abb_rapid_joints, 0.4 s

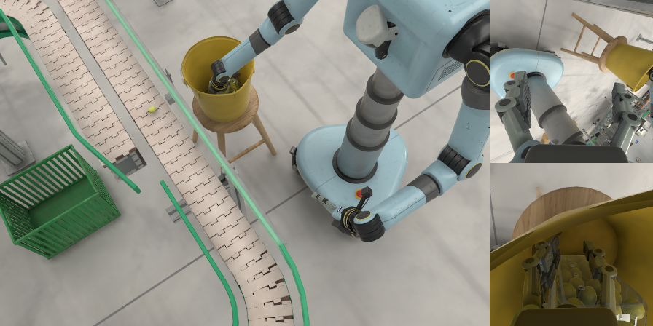R joints 18 18 33 17 -42 -27, 404 -467 529, 16 -12 -98, 19 -97 15, 36. L joints -1 15 93 53 -89 20, 368 190 733, 2 -62 -79, 32 -74 59, 104. Torso joints 470. Camera 760 459 2064, -18 -37 -91, -83 55 -6
T_ROB_R: MoveAbsJ [18.4,18.4,32.8,16.8,-41.7,-27.1], vmax, fine, tool0;
T_ROB_R: g_MoveTo 36.0;
T_ROB_L: MoveAbsJ [-0.6,14.6,93.1,52.6,-88.7,19.7], vmax, fine, tool0;
T_ROB_L: g_MoveTo 104.0;
Set_torso [469.7];

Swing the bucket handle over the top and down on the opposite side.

T_ROB_R: MoveAbsJ [14.8,19.2,41.8,16.5,-47.1,-24.6], vmax, fine, tool0;
T_ROB_L: MoveAbsJ [-0.6,14.7,93.2,52.7,-88.7,19.7], vmax, fine, tool0;
